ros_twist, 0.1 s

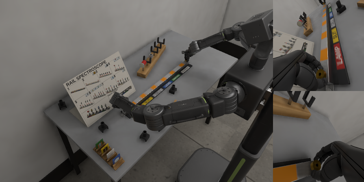R 574 -340 46, 0 2 -100, 69 -72 -1, 18, tips 11 24 104, 20 55 105, 5 54 105, -8 34 48, -18 34 43. L 577 331 46, 0 1 -100, -50 87 1, 18, tips 15 -24 104, 20 -55 105, 5 -54 105, -9 -35 48, -18 -35 43. Base. Camera -100 952 1113, 48 -52 -71, -73 -68 -1

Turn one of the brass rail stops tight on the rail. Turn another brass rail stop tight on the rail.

right_twist: {linear: {x: 0.000, y: 0.000, z: 0.000}, angular: {x: -0.03, y: 0.02, z: -0.69}}
right_gripper: {position: 0.003}
right_thumb: {thumb_x: 0.000, thumb_y: 0.000, thumb_z: 0.000}
right_index: {index_x: 0.000, index_y: 0.000, index_z: 0.000}
right_middle: {middle_x: 0.000, middle_y: 0.000, middle_z: 0.000}
right_ring: {ring_x: 0.000, ring_y: 0.000, ring_z: 0.000}
right_little: {little_x: -0.003, little_y: 0.009, little_z: -0.010}
left_twist: {linear: {x: 0.000, y: 0.000, z: 0.000}, angular: {x: -0.02, y: 0.01, z: -0.72}}
left_gripper: {position: 0.003}
left_thumb: {thumb_x: 0.000, thumb_y: 0.000, thumb_z: 0.000}
left_index: {index_x: 0.000, index_y: 0.000, index_z: 0.000}
left_middle: {middle_x: 0.000, middle_y: 0.000, middle_z: 0.000}
left_ring: {ring_x: 0.000, ring_y: 0.000, ring_z: 0.000}
left_little: {little_x: 0.000, little_y: 0.000, little_z: 0.000}
cmd_vel: {linear: {x: 0.000, y: 0.000}, angular: {z: 0.00}}
